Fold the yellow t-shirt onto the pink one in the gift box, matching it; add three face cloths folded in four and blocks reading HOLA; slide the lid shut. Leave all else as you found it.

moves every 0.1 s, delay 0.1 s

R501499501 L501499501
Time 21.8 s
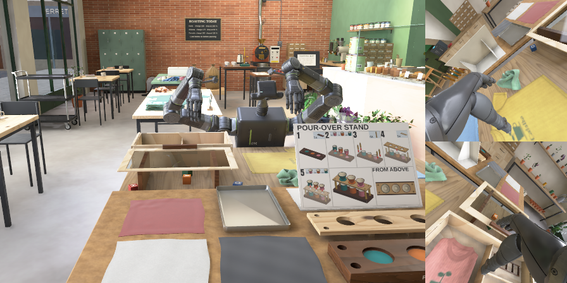C515 R480582694500600500504500400096t515488623i521606624m504606625r487607622l472604602e440588758 L591570689500600500495500600096t515512623i521394624m504394625r487393622l472396602e655560738

R501495502 L501495503e498501496
R501487504499500500500e501496495 L501487504499500500500e496500492
R501477505e502490493 L501478506e494495491
R501471505499500500500e504483493 L501471505499500500500e492490493
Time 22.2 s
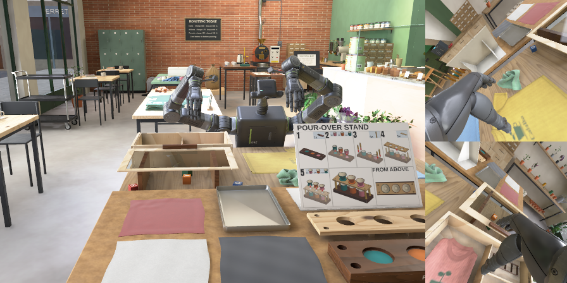C515 R480576695500600499504499400096t515488623i521606624m504606625r487607622l472604602e440586757 L591564690500600499495501600096t515512623i521394624m504394625r487393622l472396602e654559736

R501467504e506478494 L501468504499500500500e489487494
R501472502e505478497 L501472502e490486496
R501476500e503479500 L501477500e493486499
R501480499e502480502 L501480499e494486500
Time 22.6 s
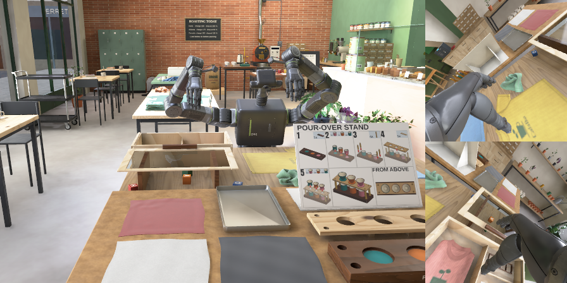C515 R480565696500600499504499400096t515488623i521606624m504606625r487607622l472604602e442577756 L591554690500600498495502600096t515512623i521394624m504394625r487393622l472396602e650553735

R501479500e502480502 L501480500e494486500
R501478500e503479501 L501478500e493485500
R501476500e504478501 L501477499e492486500
R502481499e503481500 L501482499501500500500e492489499
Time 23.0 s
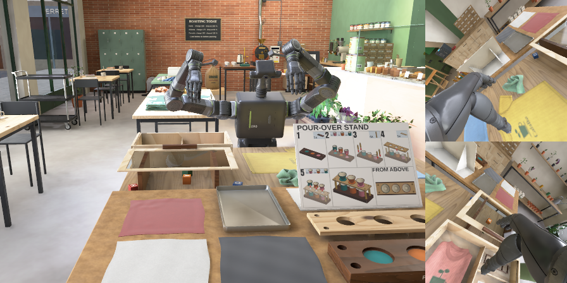C515 R480557695500600499504499400096t515488623i521606624m504606625r487607622l472604602e443568757 L591545690500600498495502600096t515512623i521394624m504394625r487393622l472396602e648547736

R502485498e502483501 L501487498e493492498
R501491497501500500500e501488501 L502491497e495495498
R501496498e501495499 L502497498
L502501499501500500500
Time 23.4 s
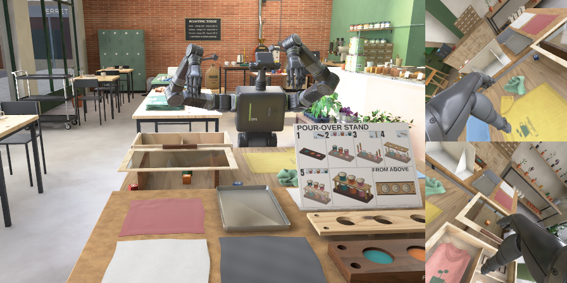C515 R480554694500600500504500400096t515488623i521606624m504606625r487607622l472604602e444564757 L591543689500600500496500600096t515512623i521394624m504394625r487393622l472396602e646545735

L501499500
R501498502
hold
hold
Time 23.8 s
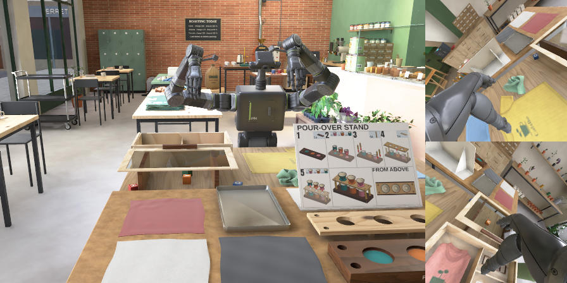C515 R480554694500600500504500400096t515488623i521606624m504606625r487607622l472604602e444564757 L591543688500600501496499600096t515512623i521394624m504394625r487393622l472396602e646545735

B496502500
B485508500
B472515500
B460521500
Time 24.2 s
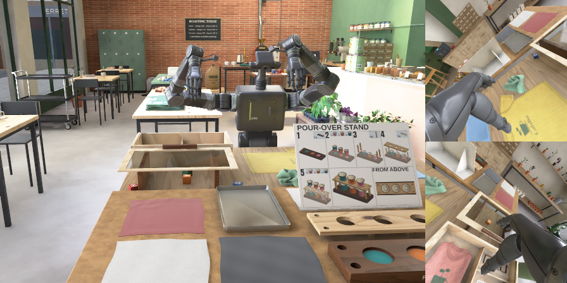C515 R483555701500600501504501400096t515488623i521606624m504606625r487607622l472604602e447564762 L594543695501600501495499600096t515512623i521394624m504394625r487393622l472396602e649545741

B451525500
B445528500
B444529500
B447528500
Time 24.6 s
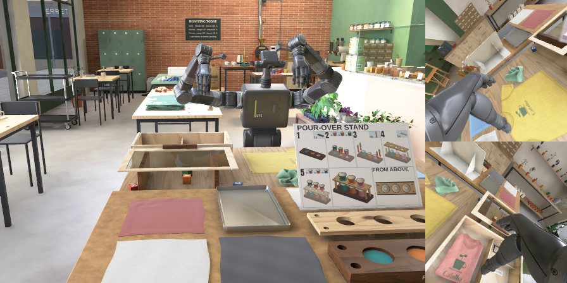C515 R494554725500600500504500400096t515488623i521606624m504606625r487607622l472604602e457564784 L605543720500600500496500600096t515512623i521394624m504394625r487393622l472396602e659545762

B453525500
B463519500
B476512500
L499500498500500500500 B489506500
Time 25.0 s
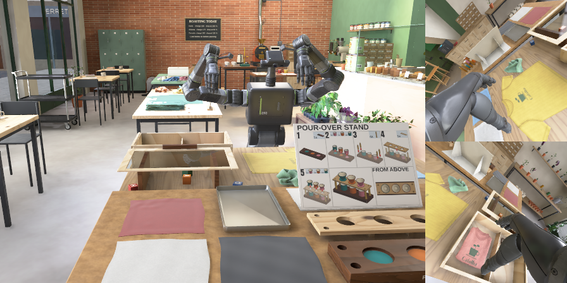C515 R501553739500600500504500400096t515488623i521606624m504606625r487607622l472604602e464564801 L612543734500600500496500600096t515512623i521394624m504394625r487393622l472396602e666545779

hold
hold
L500500499
hold
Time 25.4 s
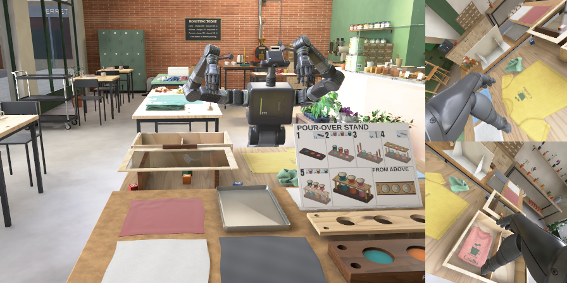C515 R500555737500600500504500400096t515488623i521606624m504606625r487607622l472604602e465564801 L611543732500600501495499600096t515512623i521394624m504394625r487393622l472396602e667545779

hold
hold
hold
hold
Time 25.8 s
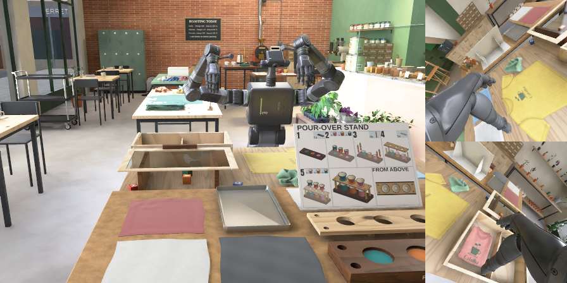C515 R501554739500600500504500400096t515488623i521606624m504606625r487607622l472604602e465564801 L611543733500600500495500600096t515512623i521394624m504394625r487393622l472396602e667545779

hold
hold
R508500496t500502501i500498501m500498500r500498500l500499501e502497498 L505506497t500498501i500502501m500502500r500502500l500501501e507501502
R516503489t500507501i500493501m500492500r500492500l500495503e505494495 L509514490t500493501i500507501m500508500r500508500l500505503e513503503
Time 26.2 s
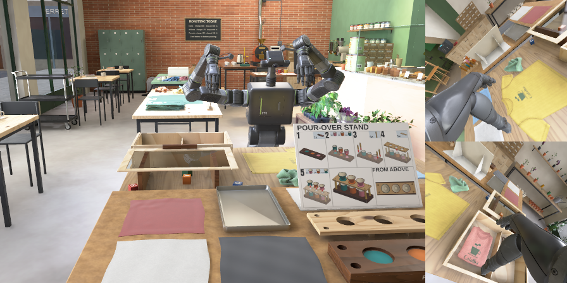C515 R502555737500600500504500400096t515489623i521605625m504605625r487605622l472604603e465563801 L612545732500600500495500600096t515511623i521395625m504395625r488394622l472396603e668545779

R525507480500499500500t500511501i500489501m500488500r500488500l500492504e509495488 L515524482500499500500t500489501i500511501m500512500r500512500l500508504e519504505
R531510475t500512501i500487500m500488500r500488500l501492504 L517530477t500488500i500513500m500512500r500512500l500508504e521505506
R534514471t500512500i500489500m500488500r500488500l501492504 L519534475t500488500i500511500m500512500r500512500l501508504e521508505
R535516470t500512500i500488500m500488500r500488500l500493503 L519536474t500488500i500512500m500512500r500512500l501507503e518515501
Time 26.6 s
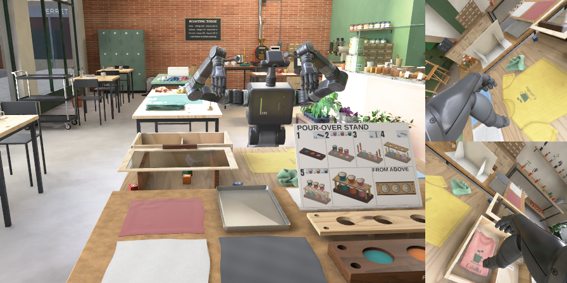C515 R514560727500600501505501400071t515504625i521589625m504590625r488590622l473594608e470562795 L619557723500600501495499600071t515496624i521411625m504410625r488410622l472406607e676547782

R534518470499499500500t500511500i500489500m500488500r500488500l500491502 L519537475499499501500t500488500i500511500m500512500r500512500l501510502
R534519471t500505500i500497500m500499500r500494500l500492501 L518537475t500493500i500503500m500501500r500506500l500507501
R532522472t501519498i500491499m500496499r500496500l500492500 L518537476t501480498i500509499m500504499r500504500l500507500
R531523472500499500500t500502500i500498500m500497500l500498500 L517536476500499500500t500498500i500502500m500503500r500502500l499502500
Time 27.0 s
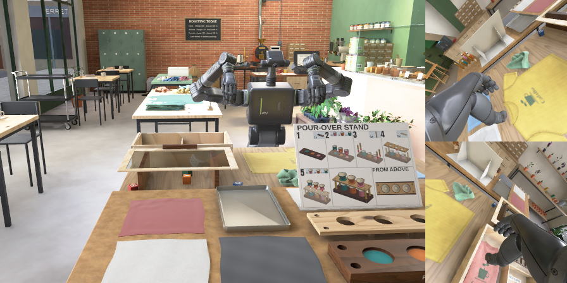C515 R525567716500600500506500400054t515513624i521581625m504584625r488582622l473584609e478563786 L624570714500600500494500600053t515485624i521419625m504416625r488418622l473416609e681556781

R528524473t500509499i500493499l500498500 L516536477t500489499i500508500m500506500l500503500
R526525474t499494500i500502500 L515535478t499507501i500498501m500502501l500501500
R524525476 L513535481
R523527476499499500500 L513534482499499500500i500497500
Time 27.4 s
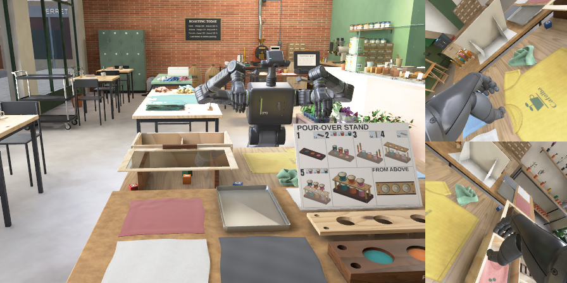C515 R537578704500600500507500400049t515515624i521579625m504580625r488580622l473582609e485566779 L631587704500600501493499600048t515484624i521421626m504421626r488420622l473418609e683564779

R520527477 L512534483
R517529477 L511533483
R515529478 L509533484
R513530479 L508532485
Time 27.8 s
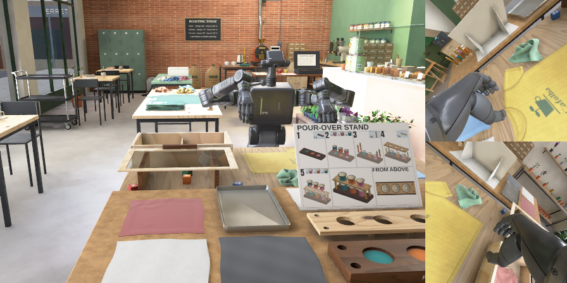C515 R543589696500600500508500400050t515514624i521580625m504580625r488580622l473582609e491571774 L635598697500600500492500600050t515485625i521421626m504420626r488420622l473418609e684572779

R512532481 L507532487
R511534481 L507532488
R510538482 L506531489
R509540482 L506531489500499500500
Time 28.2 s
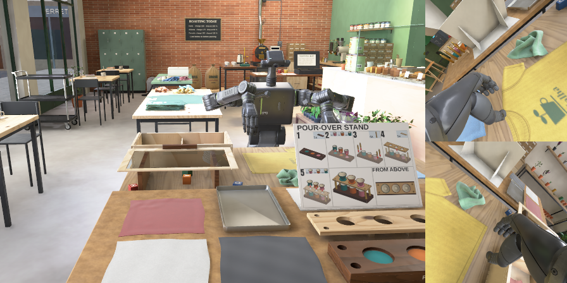C515 R547602688500600500508500400050t515514624i521580625m504580625r488580622l473582609e497576771 L638611692500600500492500600050t515485625i521421626m504420626r488420622l473418609e684579778

R508542484 L506529490
R507543485 L505529491
R506540487 L504525492
R504536489 L502523494e496508498
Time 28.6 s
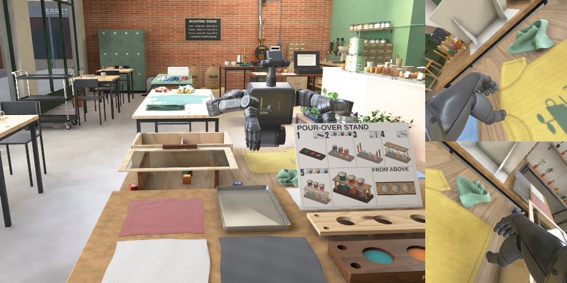C515 R550619682500600500508500400050t515514624i521580625m504580625r488580622l473582609e501584769 L640623688500600500492500600050t515485625i521421626m504420626r488420622l473418609e683584777

R502528492 L501517496
R500520495 L501511498
R500509498 L500504500
hold
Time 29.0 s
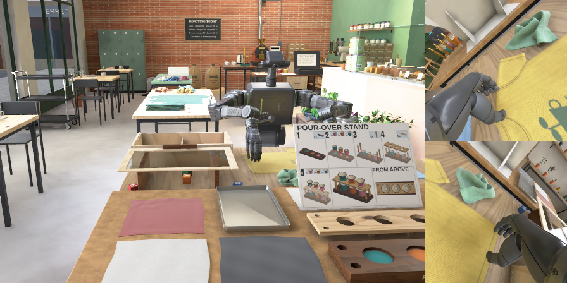C515 R551629679500600500508500400050t515514624i521580625m504580625r488580622l473582609e503588768 L640629686500600500492500600050t515485625i521421626m504420626r488420622l473418609e682586777

hold
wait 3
R500497502 L500498502
L500497502
hold
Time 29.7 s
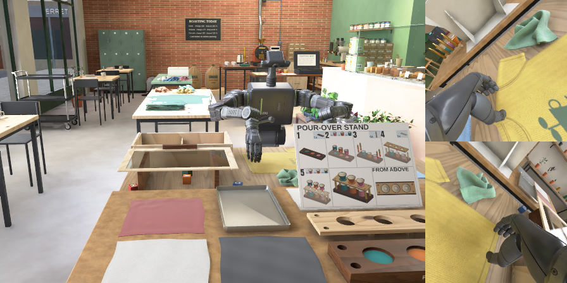C515 R551628679500600500508500400050t515514624i521580625m504580625r488580622l473582609e503588768 L640628687500600500491500600050t515485625i521421626m504420626r488420622l473418609e682586777

hold
hold
R499503500 L499503500
R499507500499500500500 L498507500499500500500
R499510500 L498510500
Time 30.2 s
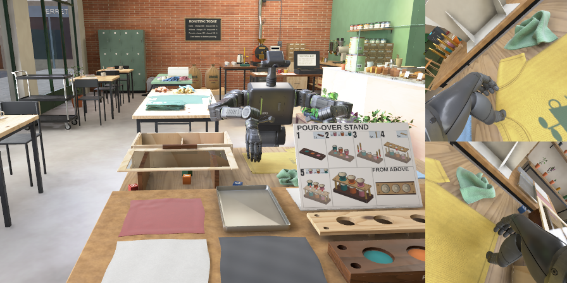C515 R551630679500600499508500400050t515514624i521580625m504580625r488580622l473582609e503588768 L640630686500600500491500600050t515485625i521421626m504420626r488420622l473418609e682587777

R499510500498500499500 L498510499
R499510500498500499500 L498510499499501500500
R498510501 L498509499
R499505501499500500500 L499505500
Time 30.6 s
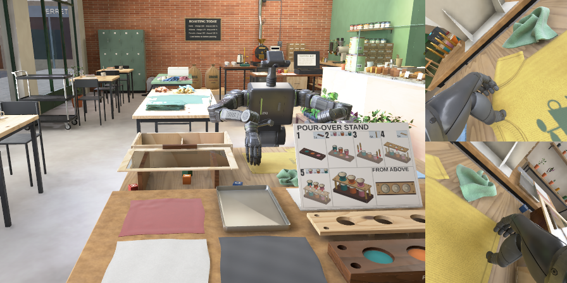C515 R551634678501600498508497400050t515514624i521580625m504580625r488580622l473582609e502591769 L639634686500600499492501600050t515485625i521421626m504420626r488420622l473418609e681589777

R499501501
hold
hold
R500500501 L500500501
R500501501 L500501501
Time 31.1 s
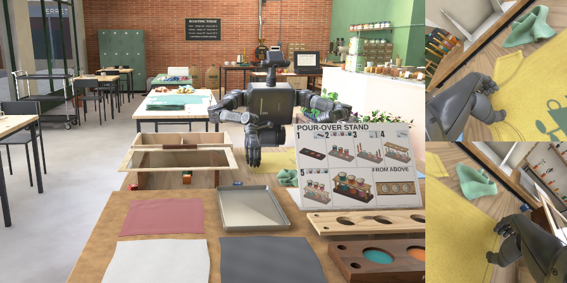C515 R550635678500600497508497400050t515514624i521580625m504580625r488580622l473582609e502591769 L639635685500600499492501600050t515485625i521421626m504420626r488420622l473418609e681589777

R500502501 L500502501
R500501501 L500501501
R500502501 L500501502499499500500
R500502501 L500502502
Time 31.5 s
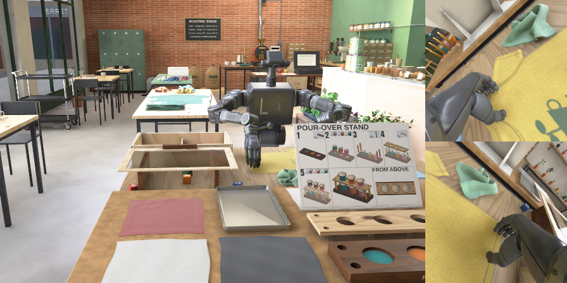C515 R550636678500600497508497400050t515514624i521580625m504580625r488580622l473582609e502592769 L639636685500600498492502600050t515485625i521421626m504420626r488420622l473418609e681590777

R500502501 L501502501
R500501501 L501502501
R500502501 L500501501
R500502501 L500502501
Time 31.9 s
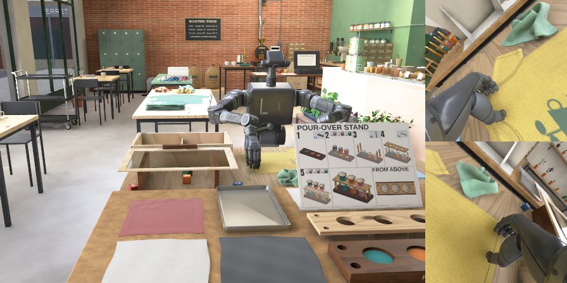C515 R550637678500600497508497400050t515514624i521580625m504580625r488580622l473582609e502592769 L639637685500600498492502600050t515485625i521421626m504420626r488420622l473418609e681591777

R500502501 L500502501
R500502501 L500502501
R500502501t500500501 L500502502
R500503501 L500504501500500499500
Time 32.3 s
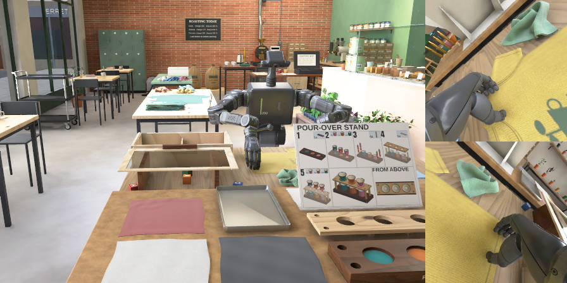C515 R550638678501600497508497400050t515514624i521580625m504580625r488580622l473582609e502593769 L639638685500600498491502600050t515485625i521421626m504420626r488420622l473418609e681591777

R500504501t501500501 L500505501
R500500501 L500499501500500500500t501501500
Lm500500499
hold
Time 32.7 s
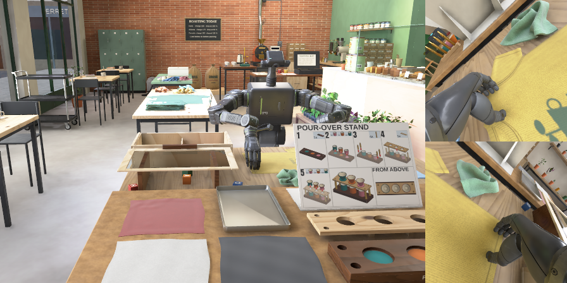C515 R550638678500600497508497400050t515514625i521580625m504580625r488580622l473582609e503593769 L639638685500600498491502600050t515485624i521421626m504421626r488420622l473418609e681591777

Lt501501500
Rt501500500 Lt501501500
hold
R500500502499500500500 L500500501
R500501502 L500501501
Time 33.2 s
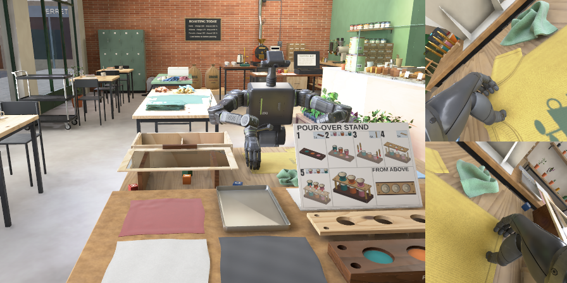C515 R550638678500600497508497400050t515514625i521580625m504580625r488580622l473582609e502593769 L639638685500600498492502600050t515486624i521421626m504421625r488420622l473418609e681591777

R500502502
R500502501 L500502501
R500503501t501499500
L500503501
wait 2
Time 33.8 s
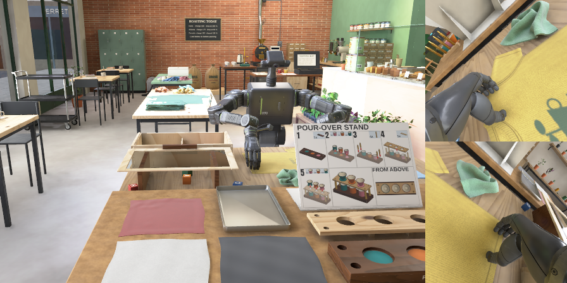C515 R550638678501600497508497400050t515515624i521579625m504579625r488580622l473582609e502593769 L639638685500600498492502600050t515486624i521421626m504421625r488420622l473418609e681591777

Rt500505500i500495500m500495500r500495500l500495500 Lt500496500i500505500m500504500r500505500l500505500
hold
Rm500495500r500495500l500495500 Lt500495500i500505500m500504500r500505500
Ri500496500m500495500r500495500l500495500 Li500506500m500504501r500505500l500505500
R500503500t500505500i500496500m500495500r500495500l500495500 Li500506500m500504501r500505500l500505500
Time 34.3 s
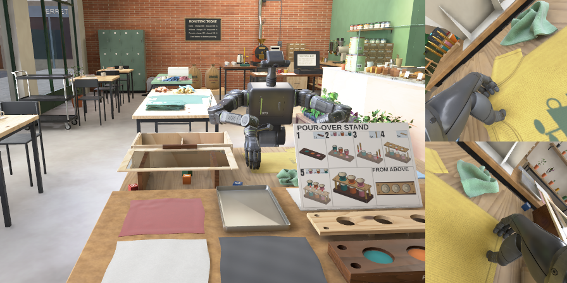C515 R550638678501600497508497400042t514516624i521574625m504573625r488573622l472575609e502593769 L639638686500600498492502600042t515484624i521427626m504426625r488427622l473425609e681591777

Ri500496500m500495500r500495500l500495500 Lt500496500i500506500m500504500r500505500
Ri500496500m500495500r500495500l500495500 Lt500495500i500506500m500506500r500505500l500505500
Rt501506500i500496500m500495500r500495500l500495500 Li500506500m500506500r500505500l500505500
Rt501506500i500496500m500495500r500495500l500495500 Lt500495500i500506500r500505500l500505500
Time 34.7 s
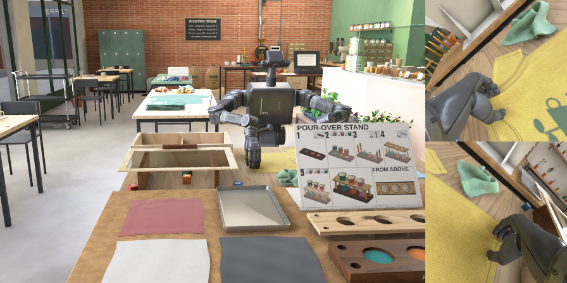C515 R550638678501600497508497400034t514518625i521569625m504567625r488567622l472569609e503593769 L639638686500600498492502600034t515482624i521434626m504432626r488433622l472431609e681591777

Rt501507500i500496501m500495500r500495500l500495500 Lt500494500i500507500m500505500r500505500l500505500
Rt501507500i500496501m500495500r500495500l500495500 Li500507500m500505500r500505500l500505500
Rt500507500i500495500m500495500r500495500l500495500 Lt501494500i500507500m500505500r500505500l500505500
Rt500508500i500493500m500495500r500495500l500495500 Lt501494500i500507499m500505500r500505500l500505500
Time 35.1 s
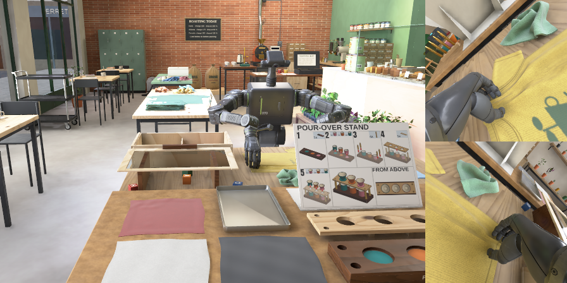C515 R550638678501600497508497400024t515523625i521563626m504561626r488561622l472563609e503593769 L639638686500600498492502600023t515478625i521442626m504438625r488439622l472437609e681591777

Rt500508500i500493500m500494500r500495500l500495500 L501503501500500499500t501493500i500508499m500505500r500505500l500505500
Rt500508500i500494500m500494500r500495500l500495500 Lt500493500i500507500m500505500r500505500l500505500
Rt501509499i500493499m500494499r500494500l500495500 Lt500493500i500506500m500505500r500505500l500505500
R499503501t500509499i500493499m500494499r500494500l501495500 L500503500t500492500i500506499m500505500r500505500l500505500
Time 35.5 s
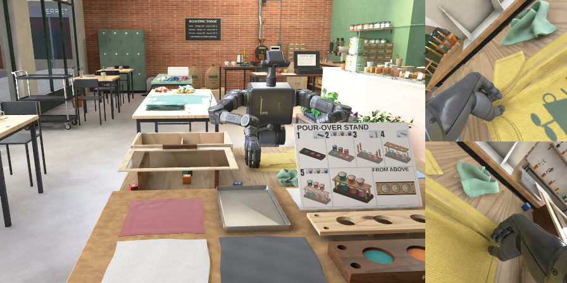C515 R550638678501600497508497400012t515529625i521557626m504555626r488556622l472557609e503593769 L639638686500600498492502600013t515473625i521448626m504443626r488444622l472442609e681591777

Rt500509499i500494500m500495500r500494500l501495500 Lt500492499i500506498m500505499r500506500l500506500
Ri500495500m500496501r500494500l500495500 Lt500491500m500505500r500506500l500506500
Rt500507500i500494499m500495500r500495500l500495500 Lt500496499m500505500r500506500l501506500
Rt501511497i499493497m500497498 Lm500505500
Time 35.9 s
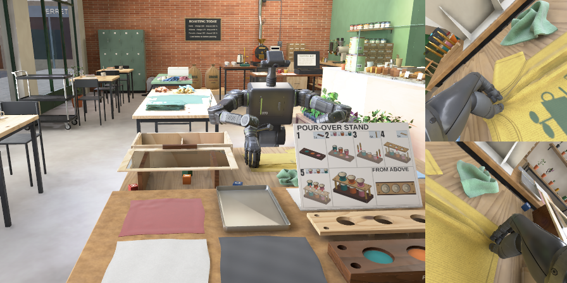C515 R550638678501600496508496400002t515534626i521551626m504550626r487548622l472551609e502593769 L639638685500600498492502600005t515470625i522451625m504449626r487452622l472450610e681591777

Rt503528489i498484493m501492495 Lt501487497i499503499m500502499
Rt505542478i497476488m501488493 L500503501t503470490i498511495m500505496
Rt507545474i498473486m501486492 Lt505457480i497519490m501508494
Rm500486493 Lt507454475i497523487m501511493
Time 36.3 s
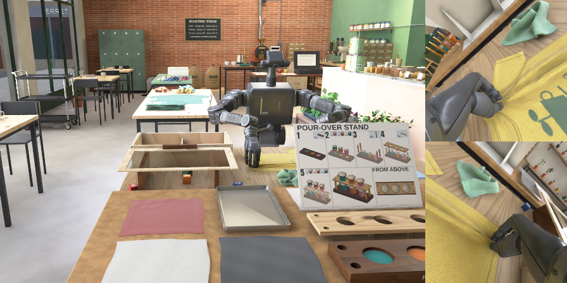C515 R550638678501600496508496400000t515537625i521551626m505551626r488547622l472549609e502593769 L639638686500600498492502600002t515466625i521450625m505449625r487453622l473451609e681591777

R500503501t506543475 Lt507455475i498524487
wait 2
Li497525487
hold
R500504501 Lm498512494
hold
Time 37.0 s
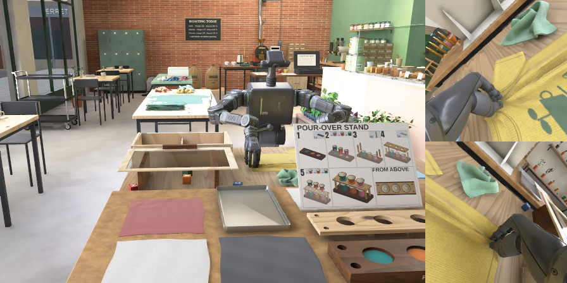C515 R550638678501600496508496400000t515537625i521551626m505550626r488547622l472549609e502593769 L639638685500600498492502600001t515465625i521450626m507450625r487453622l473451609e681591777

L501503501
hold
R500503501
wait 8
L500504501
hold
hold
R500504501
hold
hold
R500499501 L501499501
R500494501 L501494500500500500500
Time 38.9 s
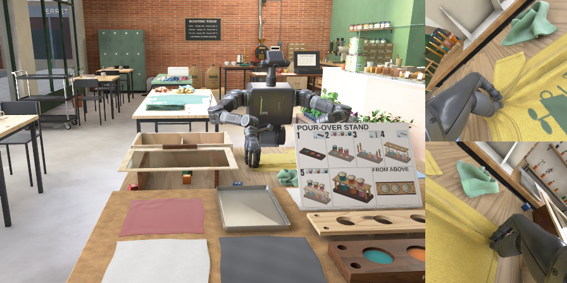C515 R550638678500600496508496400000t515537625i521551626m505550626r488547622l472549609e502593769 L639638686500600498492502600001t516465625i521450626m508450625r487453622l473451609e681591777

R500487500 L501487500499500500500
R499479500499500500500 L500481500498500500500
R499474501498500500500 L500475500497500500500
R500473501498500500500 L500473500497500500500
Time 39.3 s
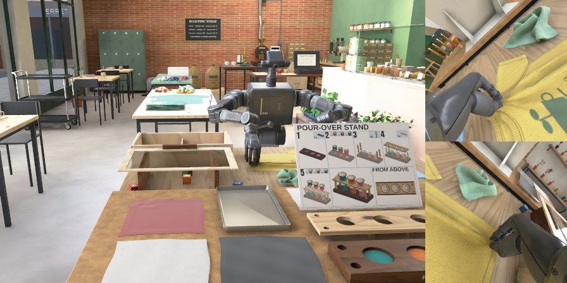C515 R550631678500600495508495400000t515537625i521551626m505550626r488547622l472549609e502590769 L639632685500600496492504600000t516463624i521450626m509449626r488453622l473451609e682589777

R500474500497500500500 L500473500497500500500
R500474499497499500500 L500474499496500500500
R500474499496500500500 L500475498495500500500
R500474499496500500500 L500474498495500499500
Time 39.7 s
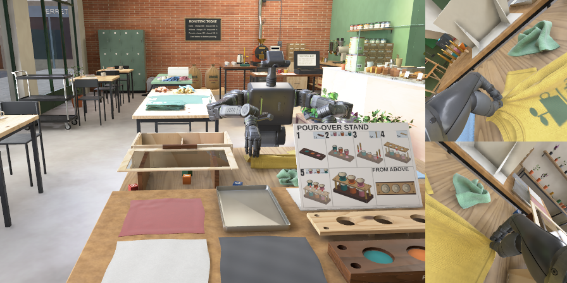C515 R550621677501600491509491401000t515538624i521551626m505550626r488547622l472549609e501586769 L639622684501600490492510599000t516463624i521450626m509449626r488453622l473451609e683585778

R500474499495500499500 L500474499495500499500e501488500
R500474498494500499500 L500474499494500499500
R500475498493500499500 L500474498493500500500
R500474498492500500500 L500475498493500500500
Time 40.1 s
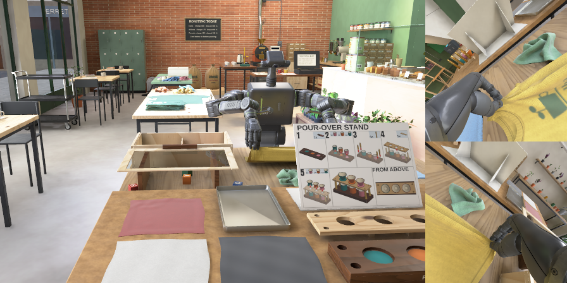C515 R550612676502599484508484402000t515538624i521551626m505550626r488547622l472549609e499582769 L639612683502598483492517598000t516463624i521450626m509449626r488453622l473451609e684581778

R500475498492500500500 L501475498492500500500
R500475498491500499500 L500475498492500499500
R500477498491500499500 L500476498492500499500
R500480498492500499500 L499479498493500499500
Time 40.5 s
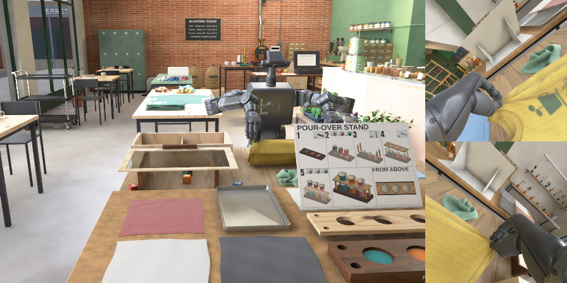C515 R550601674502596471508471405000t515538624i521551626m505551626r488547622l472549609e497580770 L639601681503596471492529595000t516463624i521450626m509449626r488453622l473451609e685579779

R500485498494500500500 L500484499494500500500
R500488499496500500500 L500489499495500500500
R500493500498500500500 L501494500
hold
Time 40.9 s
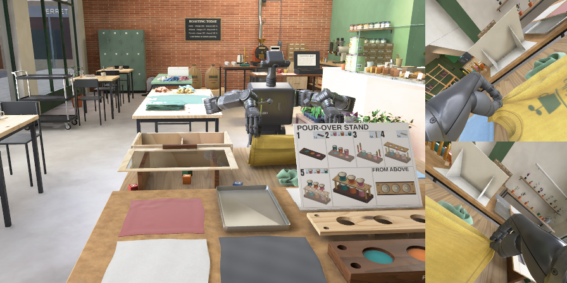C515 R551597673503594466508466406000t515538624i521551626m505551626r488547622l472549609e497579771 L639597680503594466492534594000t516463624i521450626m509449626r488453622l473451609e686578779

hold
L500499501
hold
hold
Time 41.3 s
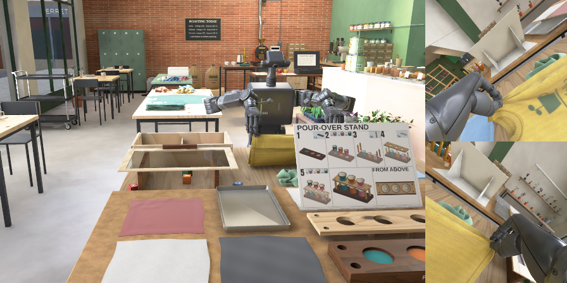C515 R551597673503594467508466406000t515538624i521551626m505551626r488547622l472549609e497579771 L639597680503594466492534594000t516463624i521450626m509449626r488453622l473451609e686578779

hold
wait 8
R500498501499500500500 L500498501
R500494501498500500500 L500494501499500500500
R499489500497500500500 L500488500497500500500e499494500
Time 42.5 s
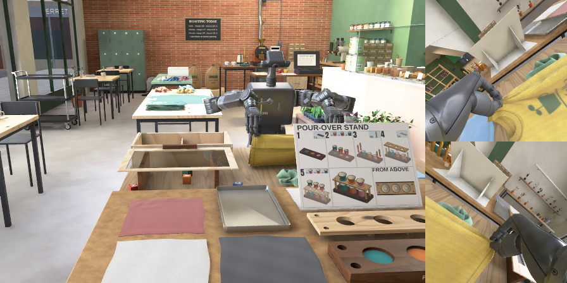C515 R551597673503594466508466406000t515538624i521551626m505551626r488547622l472549609e496579771 L639597680503594466492534594000t516463624i521450626m509449626r488453622l473451609e686578779

R499481499495500500500 L500481499495500500500
R500475498494500499500 L501476498494500499500
R501472497493500499500 L500473497493500499500
R500471496493500499500 L500470496492500499500
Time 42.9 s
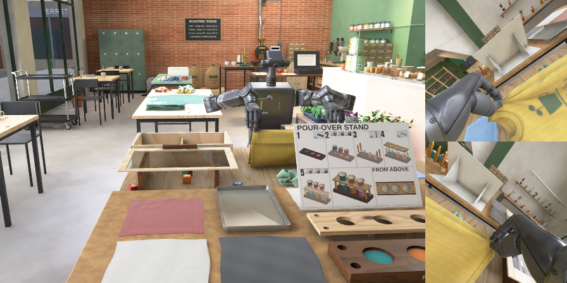C515 R550589671504591459508459409000t515538624i521551626m505551626r488547622l472549609e496576771 L639589678504591459492541591000t516463624i521450626m509449626r488453622l473451609e686575779

R500471496492500500500 L500470496492500500500
R499470497492500500500 L500470496492500500500
R500470497492500499500 L500469496492500499500
R500469497492500499500 L500469497492500499500e497489499
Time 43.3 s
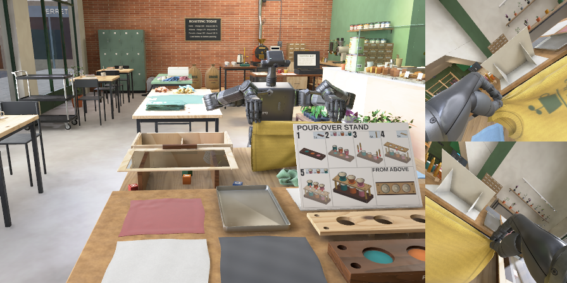C515 R550576669505586449507448415000t515538624i521551626m505551626r488547622l472549609e497573771 L639575676505586449493552585000t516463624i521450626m509449626r488453622l473451609e685572779

R500469496492500499500 L500470497492500499500e497489499
R500470496492500500500 L501471497492500500500e497490499
R500470496492500500500 L501470496492500500500
R500470497492501499500 L500470497492500500500
